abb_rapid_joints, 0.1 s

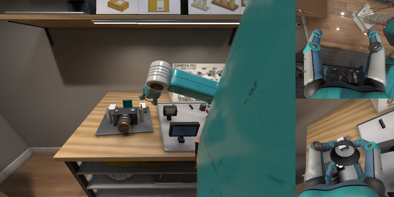R joints -4 42 -15 129 -7 -96 -125, 377 -453 161, 50 -54 -67, -65 27 -71, 55, tips 0 -34 122, 35 0 122, 0 35 122, -35 0 122. L joints 157 90 -122 91 -52 116 -63, 324 425 627, 0 0 -100, 0 -100 0, 126, tips 0 73 123, 73 0 123, 0 -73 123, -73 0 123. Torso joints 663. Base. Head -55 28. Camera 128 -75 386, 51 -72 -47, -82 -57 0
T_ROB_R: MoveAbsJ [-3.8,41.5,-15.0,129.1,-7.1,-95.9,-124.5], vmax, fine, tool0;
T_ROB_R: g_MoveTo 55.2;
T_ROB_R: Set_thumb [0.0,-34.0,122.3];
T_ROB_R: Set_index [34.9,0.0,122.5];
T_ROB_R: Set_middle [0.0,34.6,122.3];
T_ROB_R: Set_ring [-34.6,0.0,122.2];
T_ROB_L: MoveAbsJ [156.7,89.9,-121.8,90.7,-52.5,115.6,-62.9], vmax, fine, tool0;
T_ROB_L: g_MoveTo 126.1;
T_ROB_L: Set_thumb [0.0,72.7,123.1];
T_ROB_L: Set_index [72.8,0.0,123.1];
T_ROB_L: Set_middle [0.0,-72.8,123.1];
T_ROB_L: Set_ring [-72.8,0.0,123.1];
Set_torso [663.4];
Set_base [0.0,0.0,0.0];
Set_head [-55.0,28.1];

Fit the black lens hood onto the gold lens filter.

T_ROB_R: MoveAbsJ [-2.4,41.6,-29.6,130.3,-25.2,-92.8,-126.5], vmax, fine, tool0;
T_ROB_R: g_MoveTo 40.3;
T_ROB_R: Set_thumb [0.0,-14.7,115.3];
T_ROB_R: Set_index [6.1,0.0,111.1];
T_ROB_R: Set_middle [0.0,6.9,111.4];
T_ROB_R: Set_ring [-6.1,0.0,111.1];
T_ROB_L: MoveAbsJ [156.7,89.9,-121.8,90.7,-52.5,115.5,-62.9], vmax, fine, tool0;
Set_base [0.2,-0.1,0.0];
